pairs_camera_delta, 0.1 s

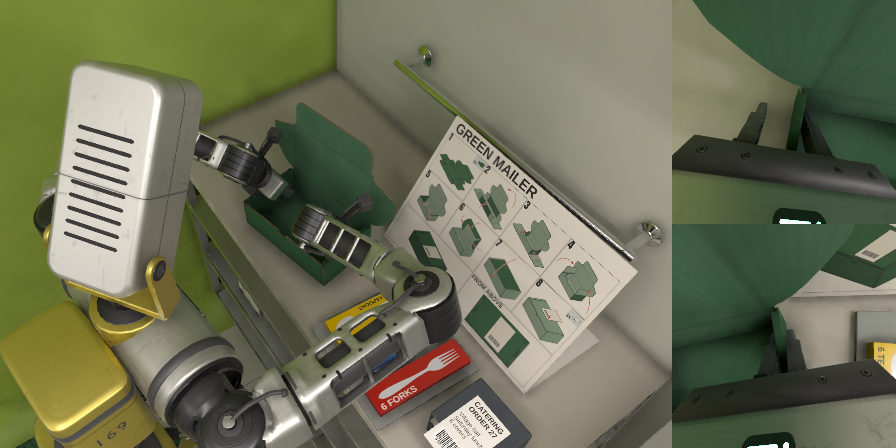R 44 41 1245, 40 18 90, 72 55 -43, 9. L -123 -88 1358, 29 12 95, 71 64 -29, 46. Base. Camera 1036, 0 -63 -78

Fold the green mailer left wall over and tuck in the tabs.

R: position x=+1 y=+1 z=+1 rotation rx=-0.2 ry=+0.0 rz=-0.1 grip=-9 | L: position x=-3 y=-1 z=+5 rotation rx=+0.4 ry=+0.5 rz=-0.2 grip=-1 | base forward=+0 left=+0 turn_left=+0.0
